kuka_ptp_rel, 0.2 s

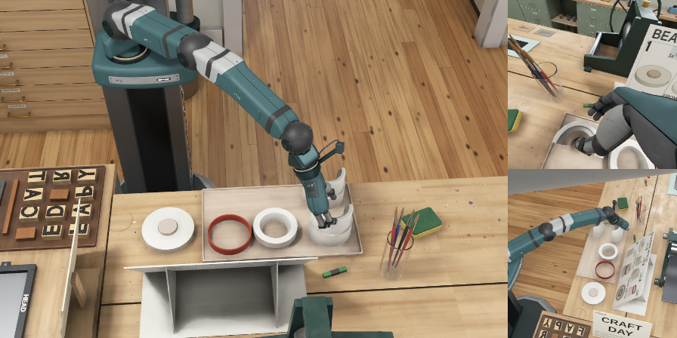R joints -41 71 33 49 63, 634 544 154, -26 48 -84, 92 -15 -37, 47, tips 15 16 124, 21 77 125, 4 78 125. Torso joints 738. Camera 1578 282 1409, -66 4 -75, 6 100 0

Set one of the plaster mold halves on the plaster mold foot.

PTP_REL {A1 0.08, A2 3.20, A3 -1.85, A4 -1.64, A5 -0.09}
GRIP(47.4)
